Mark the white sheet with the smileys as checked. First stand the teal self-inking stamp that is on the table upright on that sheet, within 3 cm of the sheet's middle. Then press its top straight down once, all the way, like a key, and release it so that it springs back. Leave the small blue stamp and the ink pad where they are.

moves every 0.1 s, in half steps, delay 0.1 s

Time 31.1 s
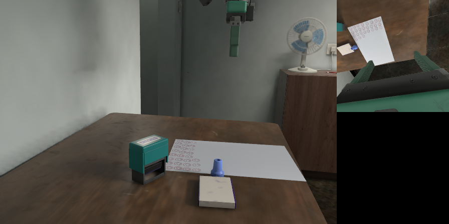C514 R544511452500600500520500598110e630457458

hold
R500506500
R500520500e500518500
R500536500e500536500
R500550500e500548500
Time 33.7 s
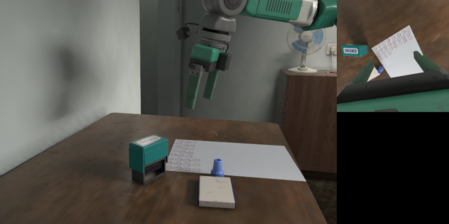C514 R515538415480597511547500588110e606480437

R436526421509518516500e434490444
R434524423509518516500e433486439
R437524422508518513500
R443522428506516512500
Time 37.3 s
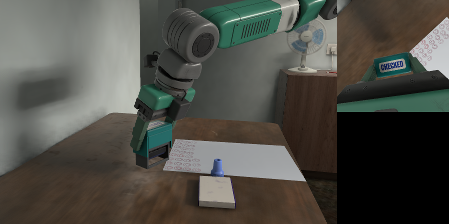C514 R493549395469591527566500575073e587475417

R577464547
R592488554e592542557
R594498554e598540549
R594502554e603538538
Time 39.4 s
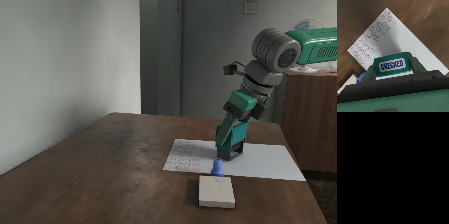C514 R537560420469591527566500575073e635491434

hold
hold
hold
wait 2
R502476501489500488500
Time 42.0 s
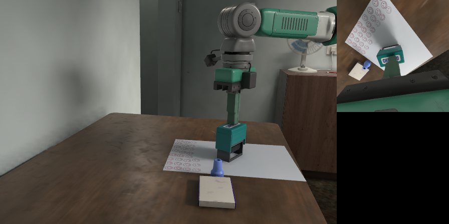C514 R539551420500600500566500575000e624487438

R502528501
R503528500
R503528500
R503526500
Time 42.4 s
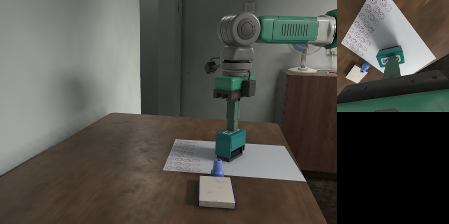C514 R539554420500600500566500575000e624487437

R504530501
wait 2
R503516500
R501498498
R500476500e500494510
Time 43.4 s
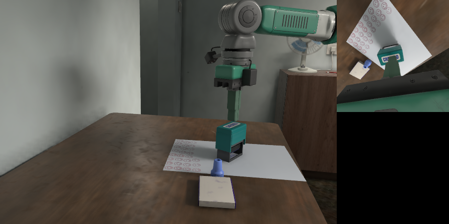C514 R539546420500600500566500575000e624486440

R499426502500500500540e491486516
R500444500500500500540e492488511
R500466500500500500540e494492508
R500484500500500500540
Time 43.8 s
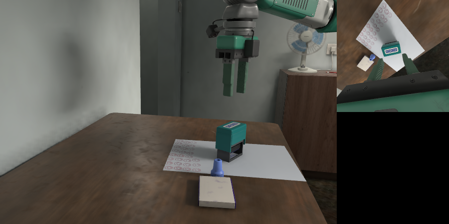C514 R539530421500600500566500575072e622483443

R500494500500500500529
hold
hold
hold
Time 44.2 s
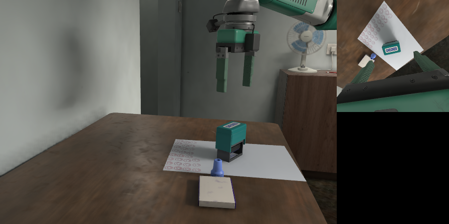C514 R539529420500600500566500575110e622483443

hold
hold
hold
hold
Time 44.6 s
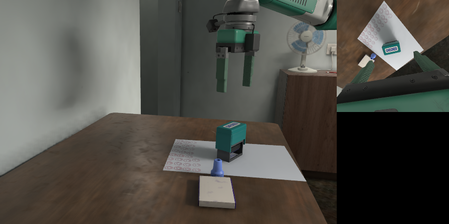C514 R539529420500600500566500575110e622483443

hold
hold
hold
hold
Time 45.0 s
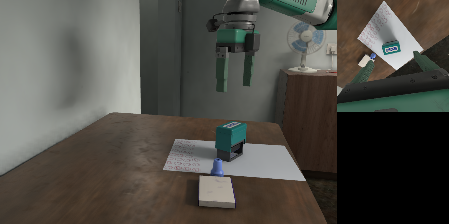C514 R539529420500600500566500575110e622483443

done
